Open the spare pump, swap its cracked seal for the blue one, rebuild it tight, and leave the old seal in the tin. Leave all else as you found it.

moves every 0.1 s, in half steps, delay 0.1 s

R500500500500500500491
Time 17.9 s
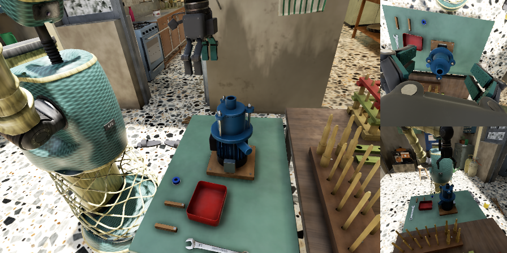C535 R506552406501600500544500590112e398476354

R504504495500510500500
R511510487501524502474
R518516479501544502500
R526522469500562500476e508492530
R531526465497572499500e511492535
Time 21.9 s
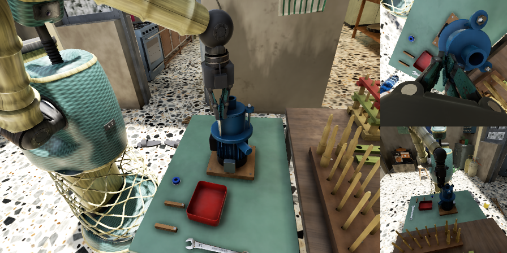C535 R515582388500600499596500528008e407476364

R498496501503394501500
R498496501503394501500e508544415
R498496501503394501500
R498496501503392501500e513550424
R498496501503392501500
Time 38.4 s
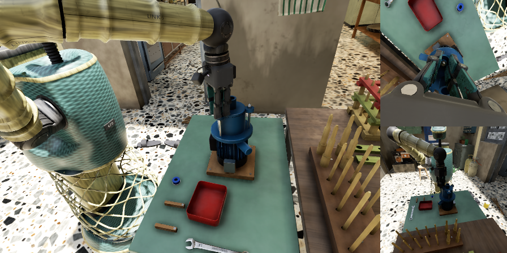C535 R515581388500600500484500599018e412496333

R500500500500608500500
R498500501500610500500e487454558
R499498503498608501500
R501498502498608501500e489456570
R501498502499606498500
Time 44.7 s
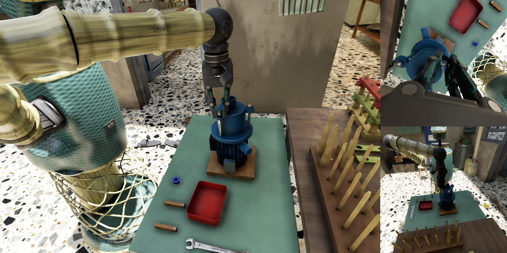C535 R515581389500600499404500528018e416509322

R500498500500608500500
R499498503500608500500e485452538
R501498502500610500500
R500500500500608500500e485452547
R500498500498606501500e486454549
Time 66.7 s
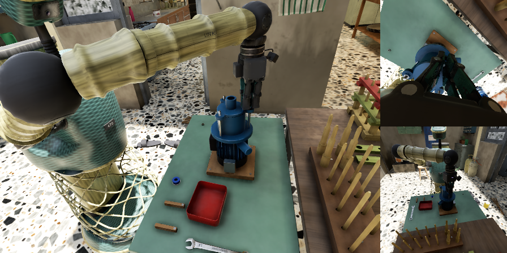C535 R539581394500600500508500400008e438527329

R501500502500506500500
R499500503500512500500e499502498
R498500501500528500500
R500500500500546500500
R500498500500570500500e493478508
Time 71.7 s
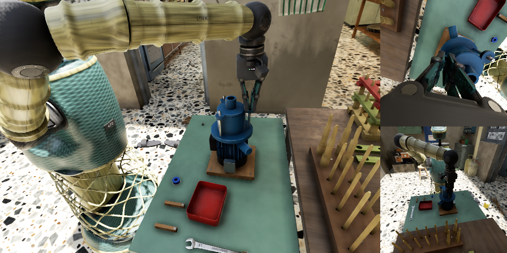C535 R539581394500600499400500495008e434512338

R499498503501392502500
R499498503503392501500e511538475
R499498503503394501500
R500498500501394502500e511538478
R501498502501394502500
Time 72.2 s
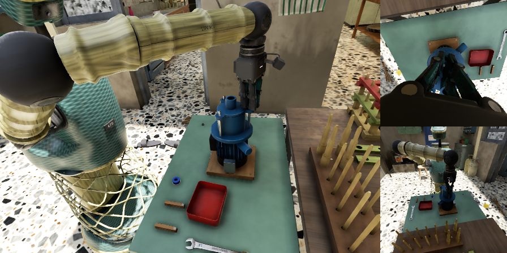C535 R539581394500600499451499413008e437523331

R501498502503394501500e511538482
R499498503502414499500
R500498500500454500500
hold
hold
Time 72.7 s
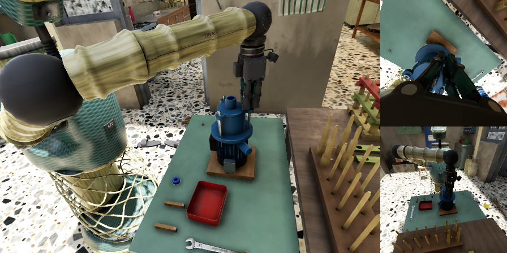C535 R539581394500600499508499400008e439528329

R501498502500508500510
R501498502500516500500
R498500501500534500500e498494501
R498500501500554500500
R500500500500578500500e491478509
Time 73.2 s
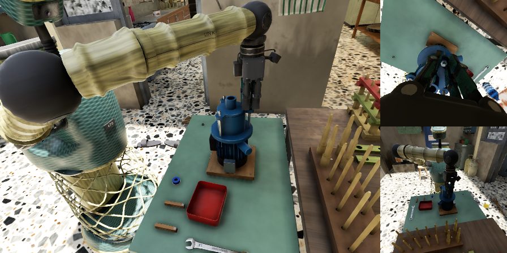C535 R539581394500600500483500401018e438526330

R501500502500596500500
R499500503500606500500e489466518
R498498501499610498500
R500500500499608498500e488464520
R500498500500608500500
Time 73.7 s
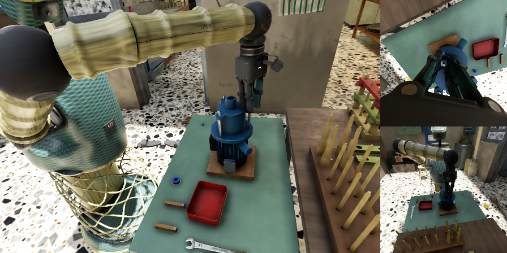C535 R539581395500600500409500458018e435517334

R500500500500610500500e490464526
R498498501500610500500
R498498501500608500500e490462531
R500498500498608501500
R500500500498606501500e491462537
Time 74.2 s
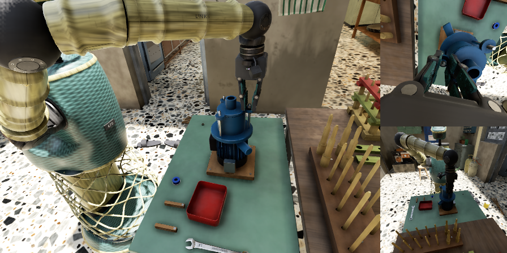C535 R539581394500600500417500556018e432506343

R501500502500608500500
R500500500499608498500e488462541
R498500501499608498500
R498498501500608500500
R500498500500608500500e490464556
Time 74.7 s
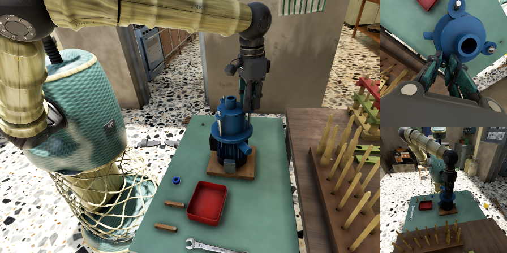C535 R539581395500600500504500600018e429495355

R500498500498608501500
R500500500498608501500e493468561
R501498502499608498500
R500498500499608498500e493472566
R500500500500610500500
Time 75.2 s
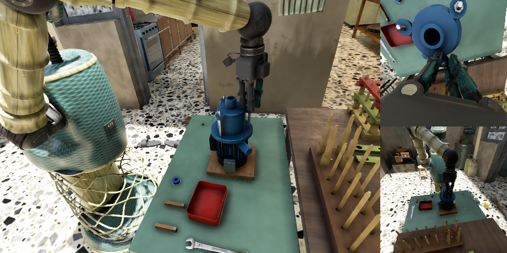C535 R539581394500600500587500549018e427487372

R500500500500610500500
R500498500498608501500e496482575
R498498501498600501482
R500500500500570500500
R501500502499530498500
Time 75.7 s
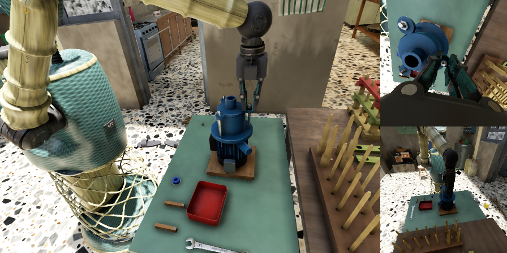C535 R539581394500600500592500461008e427483391

R498500501499486498500
R498500501500452500500e500504459
R500500500501420502500
R498500501501398502500
R498500501501390502500e502522418
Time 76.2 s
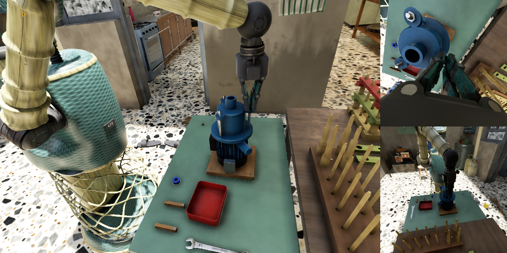C535 R539581394500600499599500511008e427484381

R498500501503388501500
R498500501503388501500
R499500503501390502500e509532426
R499500503501388502500
R498500501503388501500
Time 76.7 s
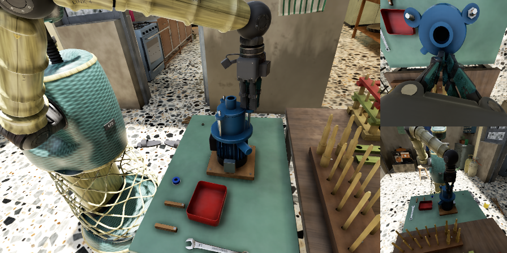C535 R539581394500600499540501592008e428492361

R498500501503388501500e510542437
R498500501501390502500
R499500503501388502500e514546444
R499500503501390502500
R499500503502388503500
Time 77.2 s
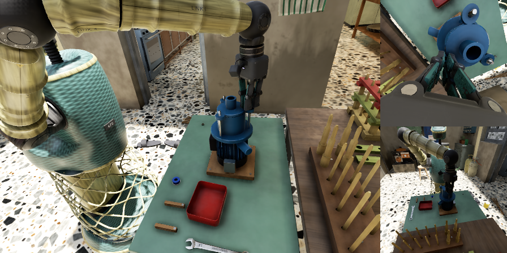C535 R539581394501600499441501581008e431502346

R498500501501388502500e514546455
R498500501503390501500
R498500501503390501500
R499500503501390502500e512544468
R499500503501388502500
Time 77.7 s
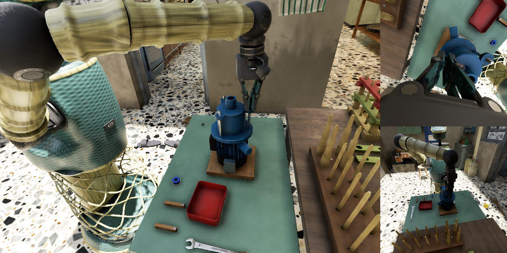C535 R539581394500600499401500490008e434514337

R499498503503390501500e512542473
R499498503503392501500
R498498501501394502500e512540477
R498498501501396502500
R499498503503394501500e511536482
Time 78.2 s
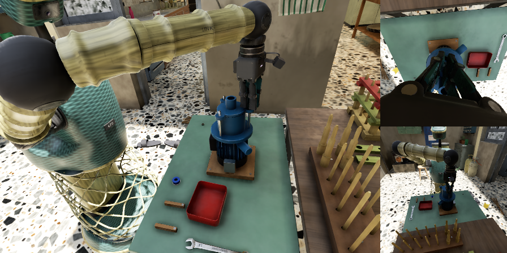C535 R539581394500600499456499410008e437524331

R499498503503396501500
R499498503501424502500e508526489
R498498501500468500500
hold
hold
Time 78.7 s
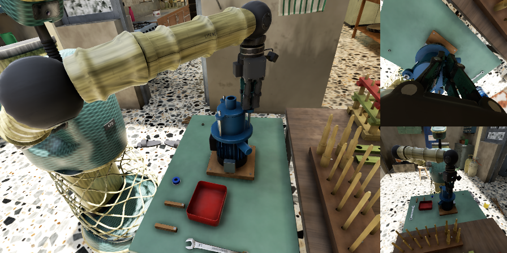C535 R539581394500600499508499400008e439529328

R498498501500500500500
hold
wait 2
R498498501500508500510
R499498503500518500500
R501498502500534500500
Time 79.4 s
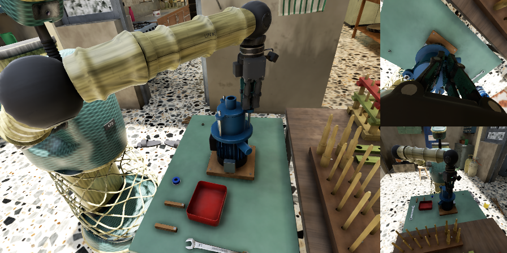C535 R539581394500600499503499400018e439528329

R500500500500554500500e497488506
R500500500500578500500
R500500500500598500500e492470514
R499498503500606500500
R499500503500608500500e489464518
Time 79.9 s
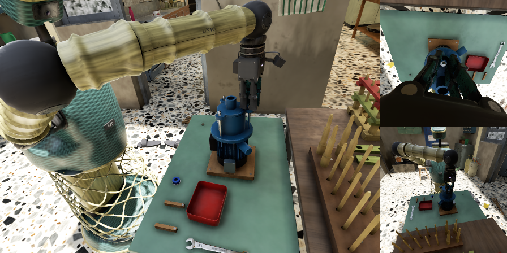C535 R539581394500600500433500426018e437521332

R500500500500608500500
R500498500500606500500e489464522
R500498500499606498500
R500500500497608499500e488464527
R498498501498610501500
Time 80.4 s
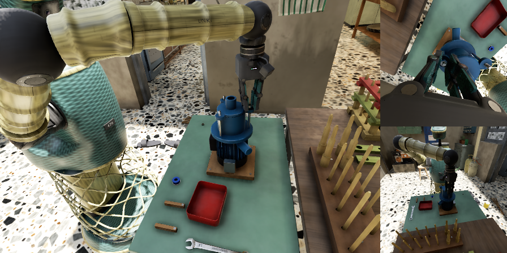C535 R539581394500600499402500519018e434511338

R500498500500608500500
R500498500499608498500e487460535
R499498503499606498500
R500500500500608500500e490462540
R500498500500608500500
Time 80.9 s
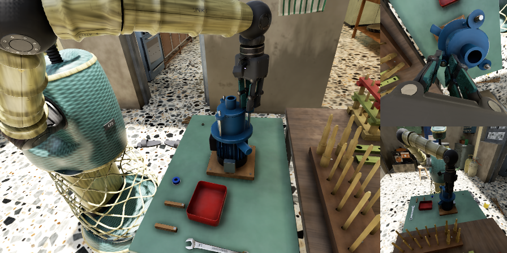C535 R539581395500600500465500594018e431500349

R500498500500608500500e491464549
R500498500500608500500
R500500500498606501500e490466556
R501498502498608501500
R499498503499608498500e491468562
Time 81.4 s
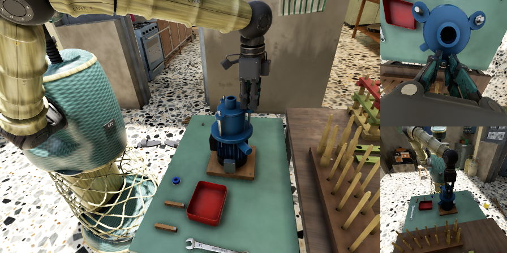C535 R539581395499600500561500579018e428490364

R500498500499608498500
R499500498500608500500
R500500500500606500500e496478571
R499498503498606501500
R500498500498602501482e499484572
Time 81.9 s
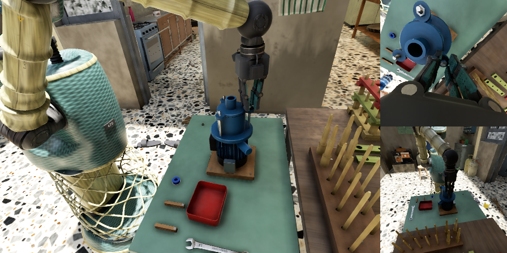C535 R539581395500600500599500490018e427484383

R501498502499570498500
R500500500499528498500
R500500500500486500500
R500500500501452502500
R500500500500422500500e501512440
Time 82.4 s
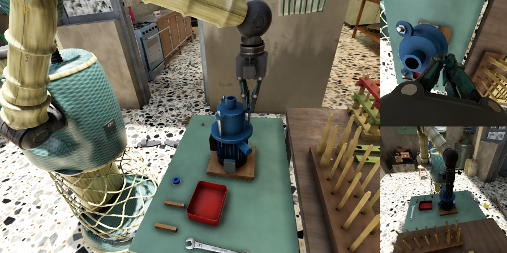C535 R539581394500600500597500474008e426483386

R500500500500400500500
R501500502503392501500
R501500502503390501500e506526421
R501500502503390501500
R501500502503390501500e507534427
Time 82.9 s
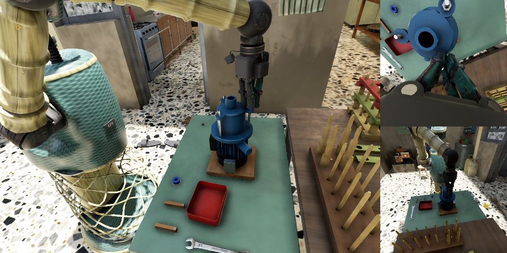C535 R539581394500600499574501567008e428488367

R499500503502390499500
R499500503503392501500e509538433
R501500502501392502500
R501500502501390502500e512544440
R501500502503390501500
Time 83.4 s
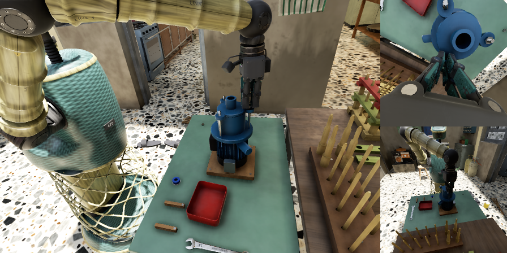C535 R539580394500600499482501598008e430498351

R501500502503390501500
R499500503503390501500e511544455
R499500503502390499500
R501500502503390501500e513544461
R501500502501390502500
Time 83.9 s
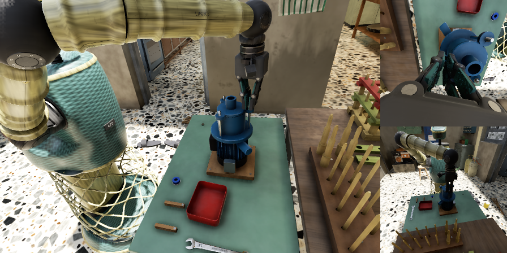C535 R539580394500600499406500534008e433509340

R501500502501390502500e514546467
R499500503502390499500
R501500502503390501500
R501500502503390501500e511542475
R501500502503390501500
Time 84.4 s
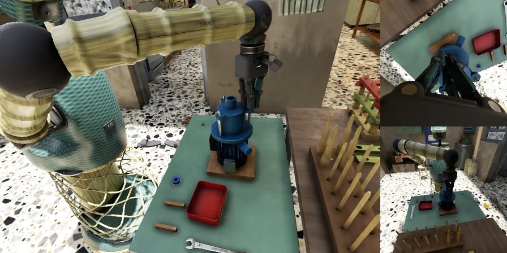C535 R539580394500600499422499437008e436520333

R501500502503390501500e511540478
R499500503502392499500
R500502500500394500500e511536482
R498500501500396500500
R501500502500398500500e510532490
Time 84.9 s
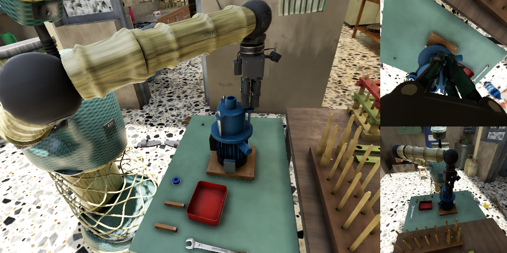C535 R539580394500600500512500401008e439529328

R500500500500432500500
R500500500500474500500
hold
hold
R501474502
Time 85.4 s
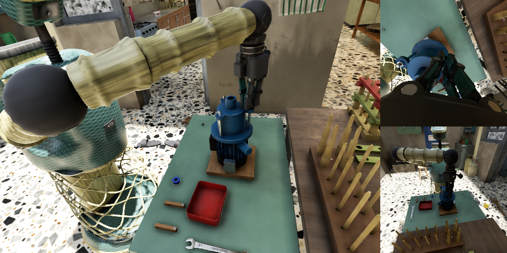C535 R539580394500600500541499409008e440532327

R500448504500502500500
R496442518500512500500e500472521
R492454539500526500500e506474527
R489476570500548500500e511468540
R485490600500570500500e514460554
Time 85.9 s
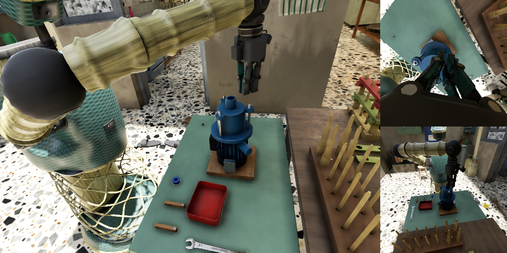C535 R538569402500600500522500402008e440525334

R480498616500582500500e514454566
R480500619500586500500e513454573
R481500621500588500500e513454580
R479500626500592500500e512452587
R479506626500594500500e510454591
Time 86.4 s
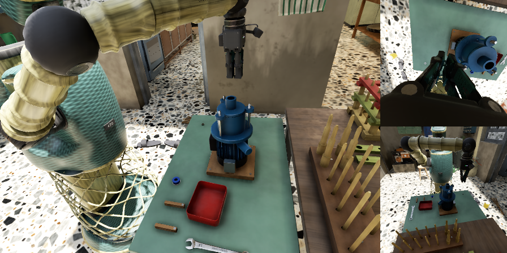C535 R533569435500600499444499417008e444512355

R481512621502596499500e504456594
R482528607502598499500e501462589
R484546594500598500500e501468584
R487568576499600498500e502476577
R491588558499602498500
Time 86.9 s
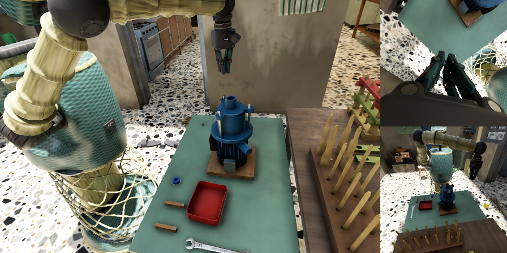C535 R528580463500600499400500494008e445502379

R494606538502600499500
R496620521502596499500
R498628508500590500500e512508550
R500628500499586498500e516514553
R501626497499584498500e517518555
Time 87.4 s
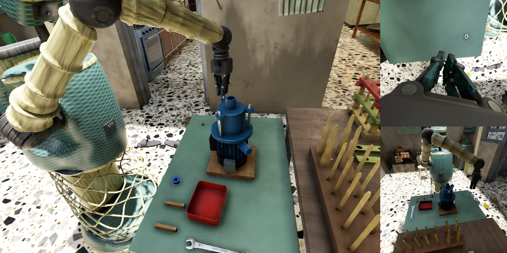C535 R527612469499600500432500573008e448503396

R499626498499584498500e528534537
R497612499499564498500e539550508
R499596498502538499500e542558485
R499570498502516499500e535554473
R498548501e525540479
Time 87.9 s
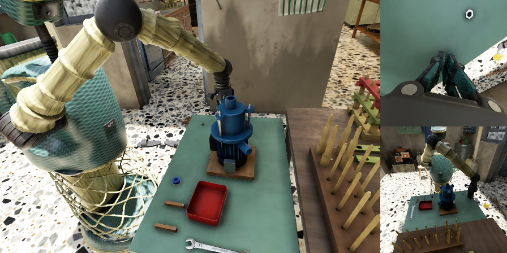C535 R527640468500600500475500597008e457515398

R498526501e512522493
R500512500e504508500
Re503504501
hold
hold
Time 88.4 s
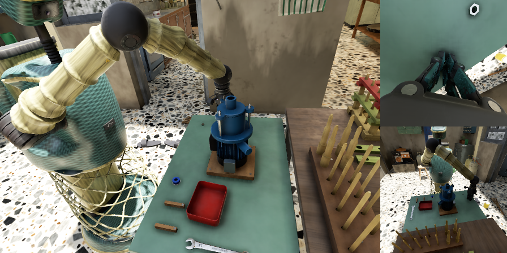C535 R527643469500600500475500597008e459518396

R500500500
hold
hold
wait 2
R500500500500500500514
hold
